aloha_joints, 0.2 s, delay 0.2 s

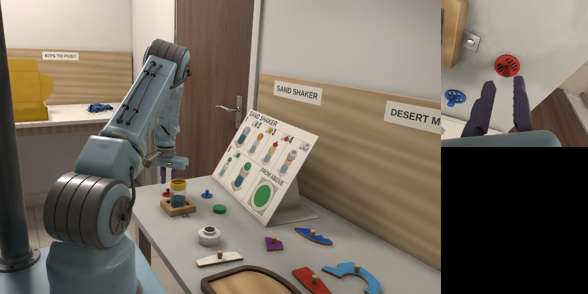R joints -44 51 19 88 -35 52 18, 387 477 52, -1 -1 -100, -65 76 0, 26. Torso joints 515. Base. Camera -38 -578 510, 50 82 -28, 86 -50 5
[-0.764, 0.896, 0.334, 1.539, -0.607, 0.907, 0.307, 0.36, 0.515, 0.000, 0.000, 0.000]

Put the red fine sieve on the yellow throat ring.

[-0.767, 0.910, 0.329, 1.539, -0.607, 0.892, 0.316, 0.36, 0.515, 0.000, 0.000, 0.000]
